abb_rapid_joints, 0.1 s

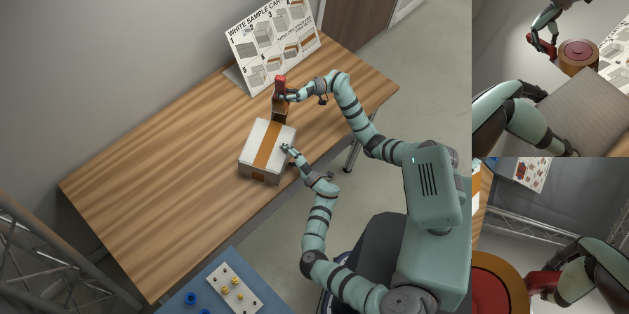R joints 38 29 33 102 107 -77 -76, 609 -347 252, 96 13 -24, 0 87 49, 15, tips 1 23 103, 17 46 104, 6 54 106. L joints 72 -1 -82 71 -26 -80 129, 536 -233 65, 81 -38 -45, -41 19 -89, 78, tips 13 6 105, 18 -85 105, 4 -85 105. Torso joints 164. Base. Camera 387 535 1419, 21 -45 -87, -93 -36 -4
T_ROB_R: MoveAbsJ [37.8,29.3,33.0,102.3,107.4,-76.9,-76.0], vmax, fine, tool0;
T_ROB_R: g_MoveTo 14.6;
T_ROB_R: Set_thumb [1.3,22.8,102.8];
T_ROB_R: Set_index [16.9,46.0,104.1];
T_ROB_R: Set_middle [6.4,53.8,106.4];
T_ROB_L: MoveAbsJ [72.4,-1.3,-82.1,71.2,-25.9,-80.0,128.9], vmax, fine, tool0;
T_ROB_L: g_MoveTo 78.2;
T_ROB_L: Set_thumb [12.8,6.1,104.6];
T_ROB_L: Set_index [18.1,-84.7,104.9];
T_ROB_L: Set_middle [3.7,-84.7,104.9];
Set_torso [164.5];
Set_base [0.0,0.0,0.0];

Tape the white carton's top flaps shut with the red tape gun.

T_ROB_R: MoveAbsJ [38.0,27.7,33.4,102.8,107.1,-74.3,-73.9], vmax, fine, tool0;
T_ROB_R: g_MoveTo 0.0;
T_ROB_R: Set_thumb [24.3,58.8,85.8];
T_ROB_R: Set_index [16.8,28.5,94.6];
T_ROB_R: Set_middle [4.5,38.5,99.1];
T_ROB_L: MoveAbsJ [72.3,-1.4,-82.3,70.9,-25.6,-79.6,128.8], vmax, fine, tool0;
T_ROB_L: g_MoveTo 63.0;
T_ROB_L: Set_thumb [12.8,6.0,104.0];
T_ROB_L: Set_index [18.6,-72.6,106.6];
T_ROB_L: Set_middle [4.2,-73.5,105.1];
Set_base [-0.2,-0.1,0.0];
